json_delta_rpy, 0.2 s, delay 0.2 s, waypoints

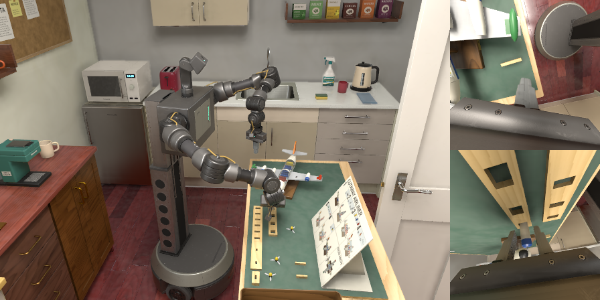R 573 -256 57, -14 65 -74, -98 -21 0, 36. L 398 121 134, 0 0 -100, -96 29 0, 0. Base. Camera 821 -1629 1080, -29 84 -46, 95 32 -2

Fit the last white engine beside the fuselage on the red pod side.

{"right": {"position": {"x": 0.0, "y": 2.7, "z": -3.4}, "rotation": {"roll": -0.1, "pitch": 0.0, "yaw": 0.0}}, "left": {"position": {"x": -0.2, "y": -0.1, "z": -0.7}, "rotation": {"roll": -0.5, "pitch": 0.2, "yaw": 0.1}}}
